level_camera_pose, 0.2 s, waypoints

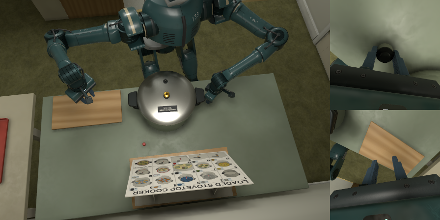R -323 921 386, 0 100 -1, -64 -1 -77, 34. L 256 1153 479, 0 100 -1, -61 -1 -79, 37. Base. Camera 1962, 1 94 34, 100 -1 0
R419730346500600499436499423034 L564788370500600499439499421037 B500500500

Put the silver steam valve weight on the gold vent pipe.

R419730347 L564776370500600500439500421028
